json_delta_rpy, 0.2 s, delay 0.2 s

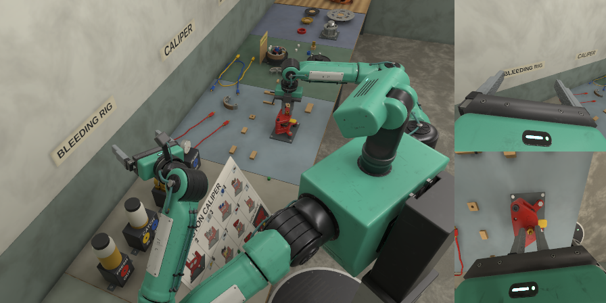R 621 -274 118, -1 0 -100, -80 -60 0, 21. L 444 438 499, 99 9 -7, 7 -97 -22, 110. Base. Camera -224 613 1099, 59 -39 -71, -60 -80 -6

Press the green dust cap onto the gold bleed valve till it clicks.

{"right": {"position": {"x": -2.8, "y": 3.6, "z": 21.5}}}
